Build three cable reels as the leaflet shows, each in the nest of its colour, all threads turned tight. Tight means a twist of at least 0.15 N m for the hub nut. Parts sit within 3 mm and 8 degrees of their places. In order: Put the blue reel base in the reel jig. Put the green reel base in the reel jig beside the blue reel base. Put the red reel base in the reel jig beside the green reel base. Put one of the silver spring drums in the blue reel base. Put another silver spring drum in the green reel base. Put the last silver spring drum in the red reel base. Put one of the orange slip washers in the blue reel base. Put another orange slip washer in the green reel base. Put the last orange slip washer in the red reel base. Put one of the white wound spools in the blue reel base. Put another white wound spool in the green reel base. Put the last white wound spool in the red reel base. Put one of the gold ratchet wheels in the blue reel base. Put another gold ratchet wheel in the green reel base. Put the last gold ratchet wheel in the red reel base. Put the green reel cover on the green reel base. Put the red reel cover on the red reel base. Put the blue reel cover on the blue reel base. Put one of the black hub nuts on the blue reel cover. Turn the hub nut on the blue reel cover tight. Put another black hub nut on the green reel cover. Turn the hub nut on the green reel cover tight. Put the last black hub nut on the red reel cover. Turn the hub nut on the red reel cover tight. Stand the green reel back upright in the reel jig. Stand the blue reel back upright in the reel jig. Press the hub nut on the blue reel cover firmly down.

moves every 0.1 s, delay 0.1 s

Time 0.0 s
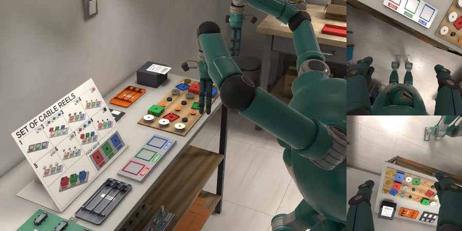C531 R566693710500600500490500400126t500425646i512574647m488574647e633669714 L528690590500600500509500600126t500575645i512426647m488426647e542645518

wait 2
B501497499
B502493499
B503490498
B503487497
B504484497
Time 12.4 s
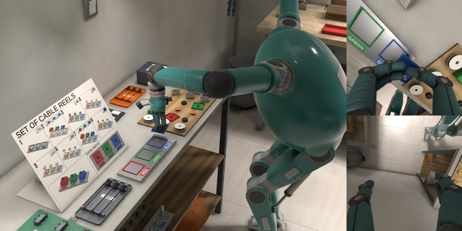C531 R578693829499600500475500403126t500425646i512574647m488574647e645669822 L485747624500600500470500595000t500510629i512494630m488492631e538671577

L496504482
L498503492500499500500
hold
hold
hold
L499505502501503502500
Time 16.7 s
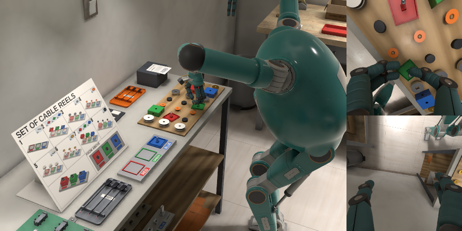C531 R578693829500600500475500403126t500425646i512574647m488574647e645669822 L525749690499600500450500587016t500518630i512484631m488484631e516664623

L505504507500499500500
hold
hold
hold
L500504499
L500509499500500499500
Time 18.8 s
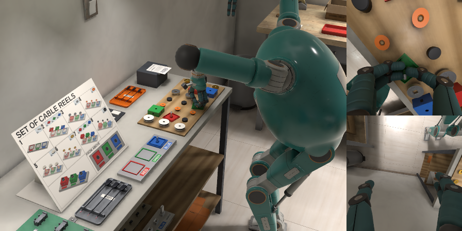C531 R578693829500600500475500403126t500425646i512574647m488574647e645669822 L527758693500600500449500586001t500511629i512494629m488492630e514669626

L499491498
L497481495
L490476483500501500500m500503499
L482476470500502500500
L476484460500503500500e514494454
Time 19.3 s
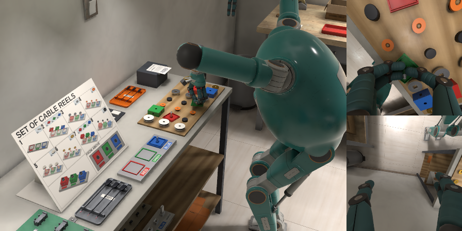C531 R578693829499600500475500403126t500425646i512574647m488574647e645669822 L524750688500600500449500586001t500510630i512494629m488492631e517665616

L474493455500503500500e516499454
L472498453500503500500e518503455
L472500453499503500500e519505458
L472500453499503500500e520506461
L472500453500503500500e521506465
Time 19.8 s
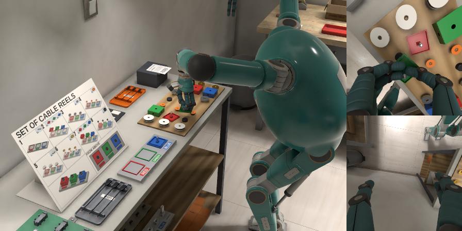C531 R578693829500600500475500403126t500425646i512574647m488574647e645669822 L510747663501600500454500589001t500510630i512494629m488492631e527667592

L471500453500503501500
L472500453499503501500
L472500454499503500500
L472500454499503500500
L472500453500503500500
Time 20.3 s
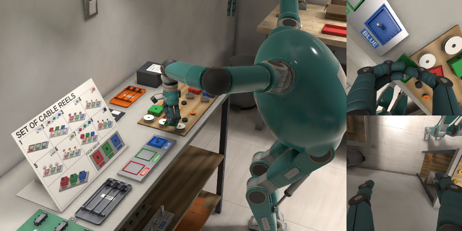C531 R578693829499600500475500403126t500425646i512574647m488574647e645669822 L495747638501600500459500591001t500510630i512494629m488492631e537670578

L472500453500503501500
L473501453499503501500e509500492
L473501454499503500500
L474502457500503500500
L477505461500503500500
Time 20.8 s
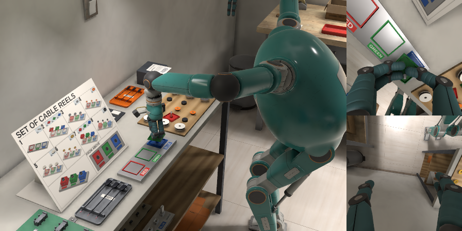C531 R578693829499600500475500403126t500425646i512574647m488574647e645669822 L480747612501600500464500593001t500510630i512494629m488492631e541672573

L483507472
L490509484499501501500
L496506494
hold
L500500500
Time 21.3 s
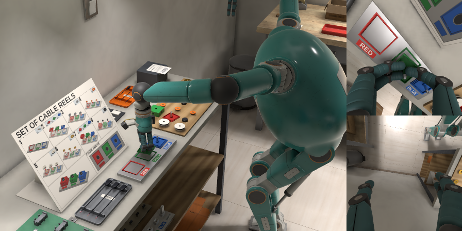C531 R578693829500600500475500403126t500425646i512574647m488574647e645669822 L474750602500600500467500594001t500510630i512494629m488492631e540673574

hold
L500501500500501500500
L499505501501505501500
L499509501501509503500
L499511501501507502500
L500511500500503501500
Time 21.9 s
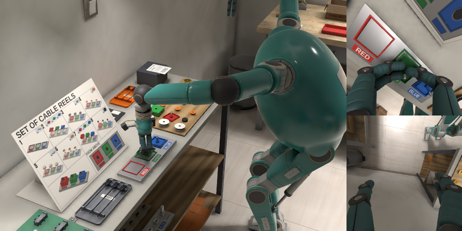C531 R578693829499600500475500403126t500425646i512574647m488574647e645669822 L474753602498600501475498597001t500510630i512494629m488492631e541674573

L500509500
L500507500
Lt500499500m500501500
Lt500501500i500499500m500499500
Lt500503500i500497500m500498500
L500501500t500504500i500496500m500496500
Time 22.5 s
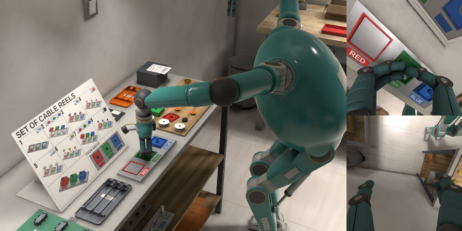C531 R578693829500600500475500403126t500425646i512574647m488574647e645669822 L474756602497600501476498597002t500512630i512493629m488491631e540675573

Lt500505500i500495500m500495500
Lt500504500i500493501m500494500
hold
Li500496501
hold
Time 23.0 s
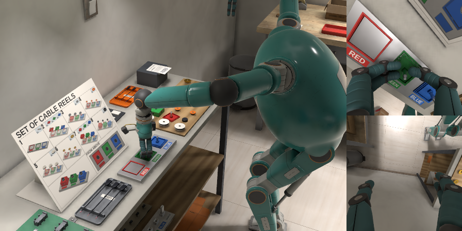C531 R578693829500600500475500403126t500425646i512574647m488574647e645669822 L474757602497600501476498597015t500517630i512485630m488484630e540675573

hold
Lm500500499
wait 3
L501491502
L502482506
L507480521500499500500
L513485537500498499500
L517492547500498499500e492494509
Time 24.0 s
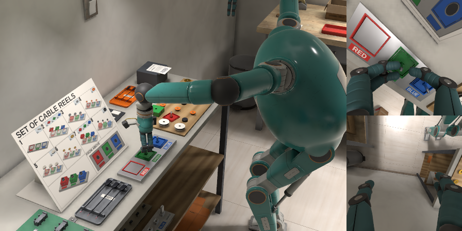C531 R578693829500600500475500403126t500425646i512574647m488574647e645669822 L477749611498600501475499597015t500517630i512485630m488484630e540673574

L517497550500498499500e488494513
L518499551500498499500e485495516
L519500552500498499500e484494518
L519500552500498499500
L518500552500498499500
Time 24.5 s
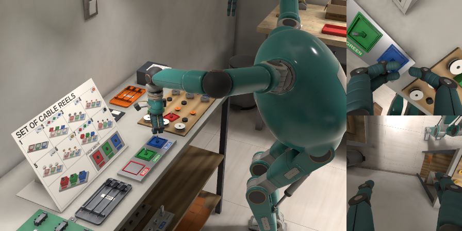C531 R578693829499600500475500403126t500425646i512574647m488574647e645669822 L485749635499600500471500596015t500517630i512485630m488484630e532670583

L518501551501498499500
L518501550501498500500
L517500548500498500500e482495531
L516501543500498499500e484494532
L512503532
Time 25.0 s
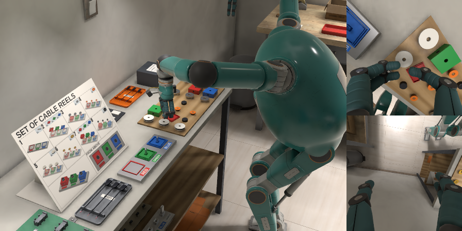C531 R578693829500600500475500403126t500425646i512574647m488574647e645669822 L495749662499600500468500595015t500517630i512485630m488484630e522668599

L507504519
L502503509
hold
L500500500
L500500499500499500500
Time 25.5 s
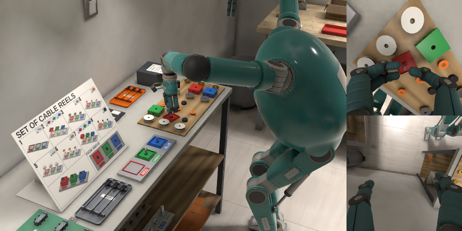C531 R578693829500600500475500403126t500425646i512574647m488574647e645669822 L497750670500600500467500594015t500517630i512485630m488484630e520669603

hold
L500500500
L500501500
L500504500
L500508500
L500512500
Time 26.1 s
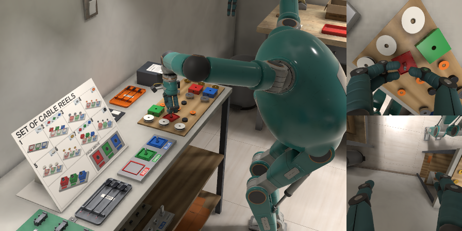C531 R578693829500600500475500403126t500425646i512574647m488574647e645669822 L497752670500600500466500594015t500517630i512485630m488484630e520669603

L500515500
L500513500
L500509500t500495499i500504500m500504500
L500505500i500505500m500505500
Lt500495500
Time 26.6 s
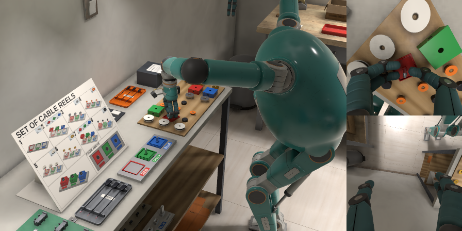C531 R578693829500600500475500403126t500425646i512574647m488574647e645669822 L497757670500600500466500594012t500515629i512486630m488486630e519672604

Lt500497500i500505500m500505500
L500500500t500497500i500505500m500505500
Lt500497500i500505500m500505500
Lt500501500i500505500m500501500
Lt500500499i500500499m500501499
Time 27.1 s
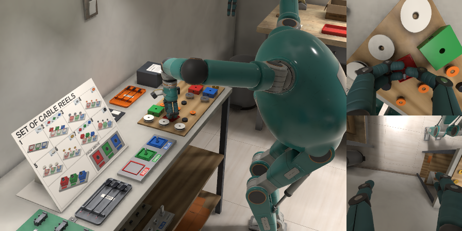C531 R578693829500600500475500403126t500425646i512574647m488574647e645669822 L497758670500600500466500594001t500510630i512493630m488491631e519672604

Lt500498498i500500499m500502498
hold
Lt500496499i500501500m500503499
L500499500t500497499
L500490499
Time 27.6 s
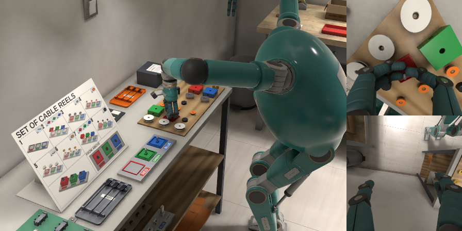C531 R578693829500600500475500403126t500425646i512574647m488574647e645669822 L497758670500600500466500594000t500510629i512494630m488491631e519672604

L498480496m500504498
L493475483500499500500t500497498
L488476469500498500500e516489475
L483484456500497500500
L481494450500496500500
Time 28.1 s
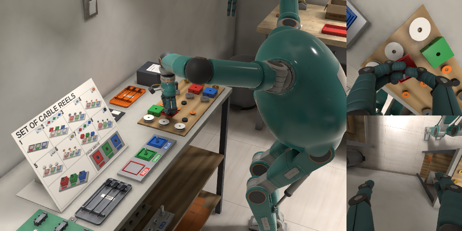C531 R578693829499600500475500403126t500425646i512574647m488574647e645669822 L493747658500600500464500593000t500510629i512495630m488491631e525668594

L480500448500495500500
L480500448500495500500
L480500448499496500500
L480500448499496500500e515501483
L480500449499496500500
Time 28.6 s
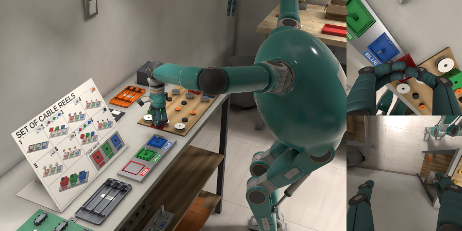C531 R578693829499600500475500403126t500425646i512574647m488574647e645669822 L483747632500600500457500590000t500510629i512495630m488491631e535670580

L480500449500496500500
L480501448500496500500
L480500448499496500500
L480500449499496500500
L480500450500496500500
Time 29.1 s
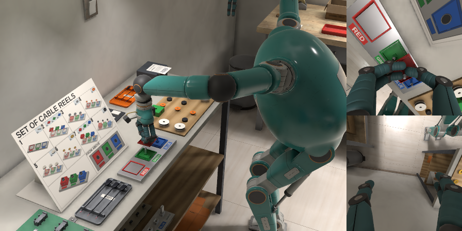C531 R578693829499600500475500403126t500425646i512574647m488574647e645669822 L471747601501600500449500586000t500510629i512495630m488491631e539673575

L482502451500496500500
L484504456499496501500e495503503
L488508470499497501500
L493509484
L497507493
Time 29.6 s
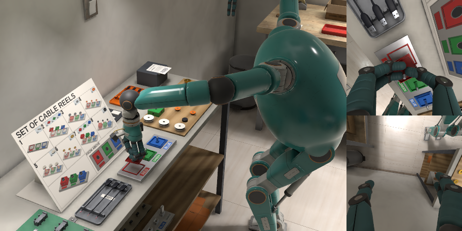C531 R578693829499600500475500403126t500425646i512574647m488574647e645669822 L464750582500600500444500583000t500510629i512495630m488491631e537676576

hold
hold
hold
L499505501500504500500
L499510501500508501500
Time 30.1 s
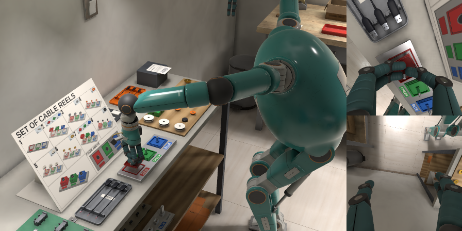C531 R578693829499600500475500403126t500425646i512574647m488574647e645669822 L464751581500600500446500584000t500510629i512495630m488491631e536676576

L499512500500507501500
L500511500
L500509500
L500507500t500498499
L500504500t500499500m500501500
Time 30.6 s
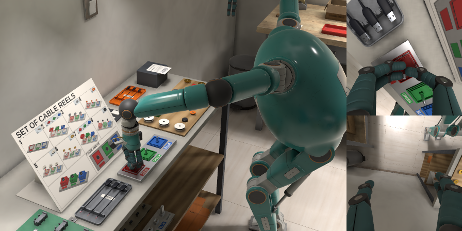C531 R578693829500600500475500403126t500425646i512574647m488574647e645669822 L464756581499600500452500588000t500510629i512495630m488491631e536678576

Lt500501500i500499500m500499500
Lt500503500i500497500m500498500
Lt500504500i500496500m500496500
Lt500505500i500495500m500495500
Lt500505500i500492501m500495500
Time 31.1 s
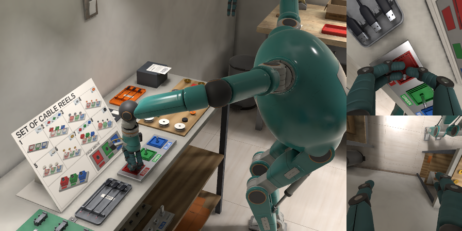C531 R578693829500600500475500403126t500425646i512574647m488574647e645669822 L464757582499600500452500588006t500513629i512492630m488489631e536678577

Li500493501m500496500
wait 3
Li500499500
hold
hold
L500491500
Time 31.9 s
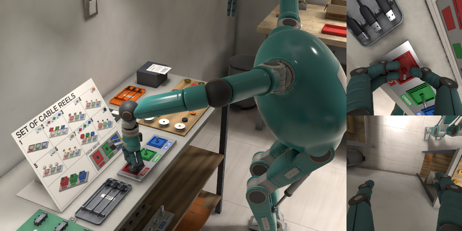C531 R578693829500600500475500403126t500425646i512574647m488574647e645669822 L464756582499600500452500587016t500517629i512484631m488484631e536678577

L501482502t500504500i500496500m500496500
L505482516t500512500i500487500m500488500
L509488531500501500500t500513501i500487500m500487500
L512494543
L514498549500502499500t500504500e499492504
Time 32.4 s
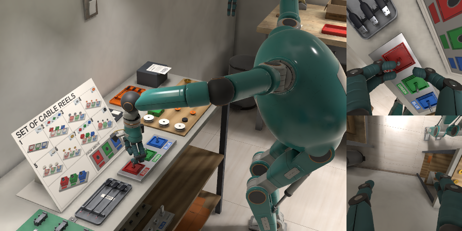C531 R578693829500600500475500403126t500425646i512574647m488574647e645669822 L466750590499600500452499588038t500528630i512473631m488473631e538675575

L515500552
L514500552501502500500
L515500551501502500500
L515500552500502500500
L515500552500502500500
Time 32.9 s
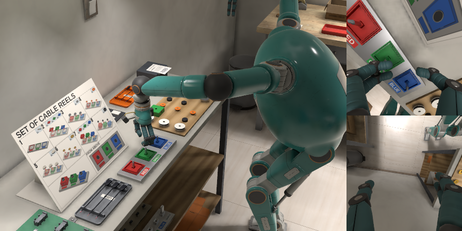C531 R578693829500600500475500403126t500425646i512574647m488574647e645669822 L474749618499600500455500589043t500531630i512470631m488470631e534672580

L515500552e485495519
L515500551501502499500e484494522
L515500551e483496524
L515500552500502500500e483495527
L515500552500502500500
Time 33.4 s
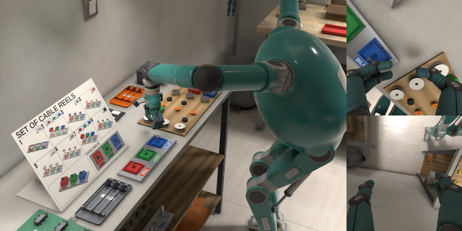C531 R578693829499600500475500403126t500425646i512574647m488574647e645669822 L482749646500600500458500591043t500531630i512470631m488470631e525670592

L515500551500502500500
L515500551501502500500
L515500551501502499500
L515500551e487496540
L515500551500502500500e489496541
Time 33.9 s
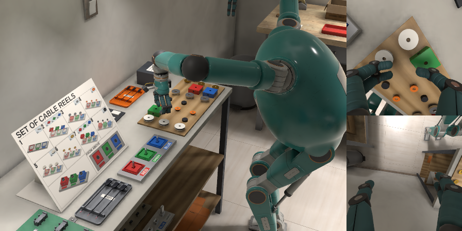C531 R578693829500600500475500403126t500425646i512574647m488574647e645669822 L490749674500600500462500592043t500531630i512470631m488470631e517669611

L515500552e490500544
L515500552500502500500e492503544
L515500551501502500500e495502545
L515500551501502500500
L515500550
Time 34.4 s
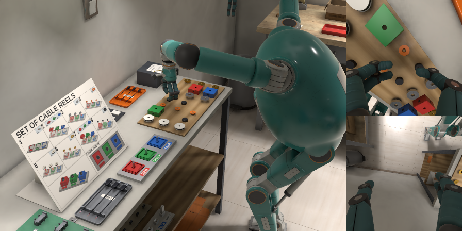C531 R578693829500600500475500403126t500425646i512574647m488574647e645669822 L498749703500600500465500594043t500531630i512470631m488470631e513669636

L514503547500502500500
L512505541
L508511526
L503514511
L500510502
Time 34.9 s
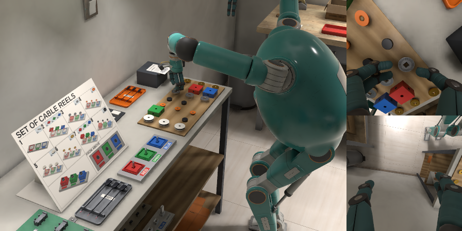C531 R578693829500600500475500403126t500425646i512574647m488574647e645669822 L504753723500600499467501594043t500531630i512470631m488470631e514674653

hold
hold
hold
L500505500
L500510500
L500512500
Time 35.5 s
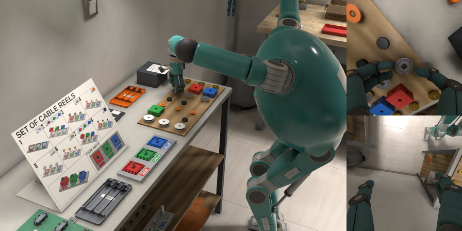C531 R578693829499600500475500403126t500425646i512574647m488574647e645669822 L504756723500600500467500594043t500531630i512470631m488470631e514676653

L500509500t500494500i500504500m500505500
L500506500i500511500m500511500
Li500505500m500505500
L500501500t500497500i500505500m500505500
Lt500500499i500500499m500501499
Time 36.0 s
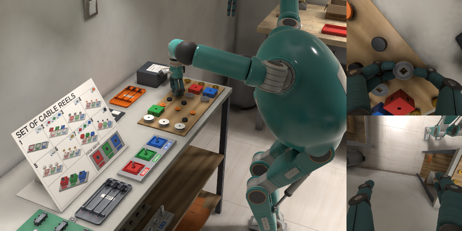C531 R578693829499600500475500403126t500425646i512574647m488574647e645669822 L504759723500600500467500594033t500526630i512476631m488476631e514677653

Lt500498498i500503498m500503498
Lt500495497i500504497m500505497
Li500504498
Lt500493498i500505499m500506499
L500498500
L499491499
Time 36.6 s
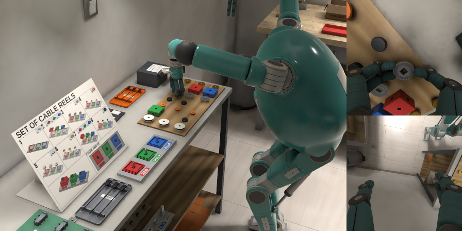C531 R578693829500600500475500403126t500425646i512574647m488574647e645669822 L504759723500600500467500594031t500525629i512477630m488477631e514677653

L499482495m500506498
Re499500500 L497478482e500482480
L494478467e499481467
L491485456e498487457
L490493451e499493452
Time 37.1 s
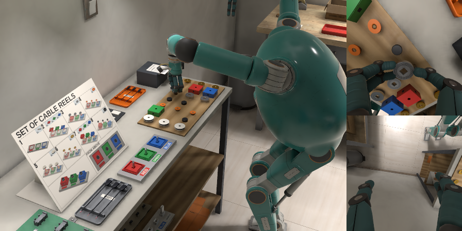C531 R578693829499600500475500403126t500425646i512574647m488574647e645669822 L501749710500600500467500594031t500525629i512477630m488477631e513670640

L490498449e502494451
L490500448e504497453
L490499449e507497454
L490500448e510498454
L490501448e512500456
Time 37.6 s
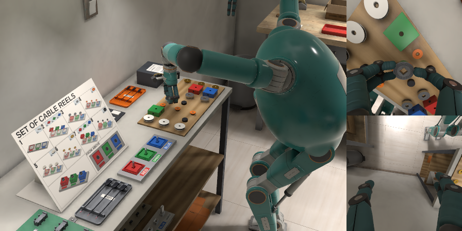C531 R578693829499600500475500403126t500425646i512574647m488574647e645669822 L496749679500600501467499594031t500525629i512477630m488477631e516668614

L490500448e514502458
L490500449e516502460
L490500449e518502462
L490500449500501500500e520502464
L490501448e521502467
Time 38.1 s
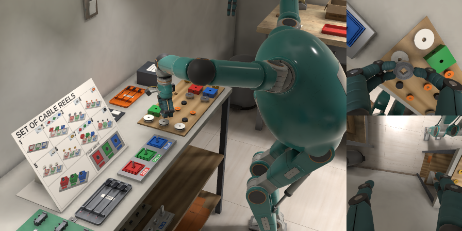C531 R578693829499600500475500403126t500425646i512574647m488574647e645669822 L491749654500600501467499595031t500525629i512477630m488477631e526669592

L490500448499500500500
L490499449
L491501452
L491502458
L493503469
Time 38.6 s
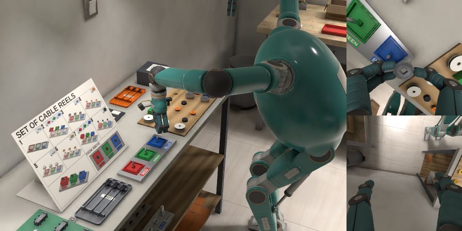C531 R578693829499600500475500403126t500425646i512574647m488574647e645669822 L486749628500600500467500595031t500525629i512477630m488477631e537671578

L496504480
L498502491
L500501498
hold
hold
L500502501
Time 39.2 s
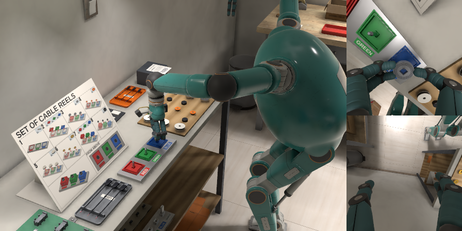C531 R578693829500600500475500403126t500425646i512574647m488574647e645669822 L485750623500600500467500595031t500525629i512477630m488477631e539672576

L500504501500500499500
L500507501
L500509500
L500511500
L501511500
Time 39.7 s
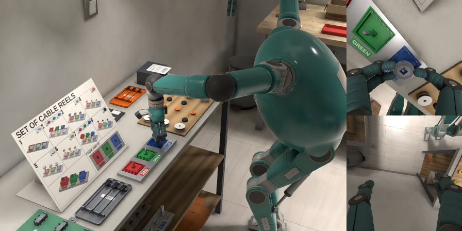C531 R578693829500600500475500403126t500425646i512574647m488574647e645669822 L485754623501600500467500595031t500525629i512477630m488477631e538673576

L500510500
L500508500t500496499i500504499m500505498
Lt500499500i500501500m500502500
Lt500501500i500499500m500499500
Lt500502499i500497500m500497500
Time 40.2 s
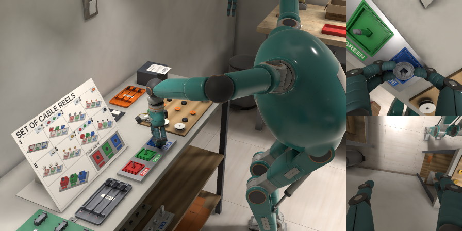C531 R578693829499600500475500403126t500425646i512574647m488574647e645669822 L485757623501600500467500595032t500527630i512477630m488477631e537674577

Lt500503499i500496500m500496500
Lt500504500i500495500m500495500
Lt500503500m500495501
Lt500501500i500496501m500495501
Li500496501
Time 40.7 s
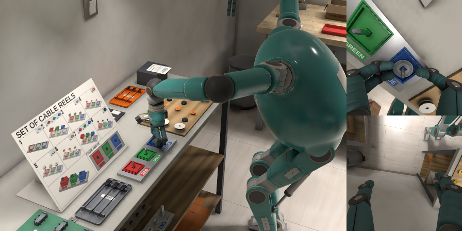C531 R578693829499600500475500403126t500425646i512574647m488574647e645669822 L485757623501600500467501595042t500531629i512471630m488472630e537674577

hold
Lm500497502
hold
Lm500497502
hold
Li500499501
L500501500i500498501m500496502
L503495504501499500500
L507489510501498500500m500496501
L515488524500496500500t500500501i500501500m500499500e498491505
L522491537500494500500m500502499
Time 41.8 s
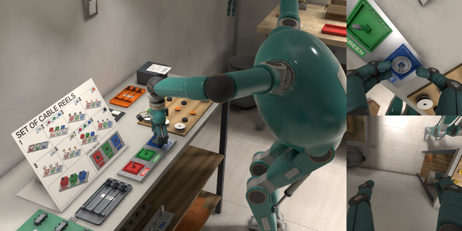C531 R578693829500600500475500403126t500425646i512574647m488574647e645669822 L488755626501600501465500594045t500531629i512469631m488468632e537672577

L526496545500494500500m500502499
L528499546500494500500m500502499
L529500546500493500500
L529500546500493500500e482493525
L529500547501493500500
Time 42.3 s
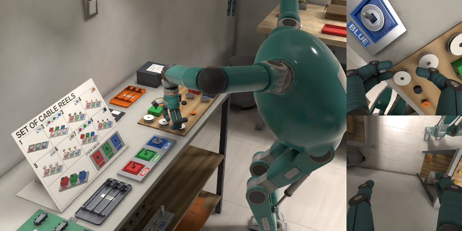C531 R578693829500600500475500403126t500425646i512574647m488574647e645669822 L502753650501600500454500589043t500531630i512470631m488470631e529669588

L528499547501493500500
L528500547500492500500
L528500547500492500500e481494543
L529500546501493500500e484494546
L529500546501493499500e487494547
